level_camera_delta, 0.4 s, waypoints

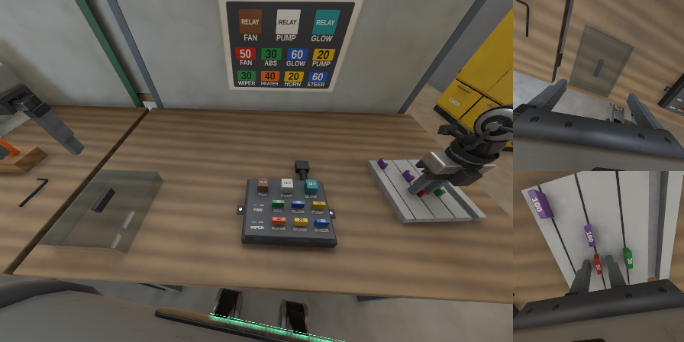R 440 380 259, 0 100 1, 100 0 3, 29. L -370 194 214, 0 100 0, 99 0 10, 110. Base. Head 9 50. Camera 417, 0 76 65, 100 0 0

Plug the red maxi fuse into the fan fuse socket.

R500500500500500500471 L500500500500500500500 B500500500 E500500
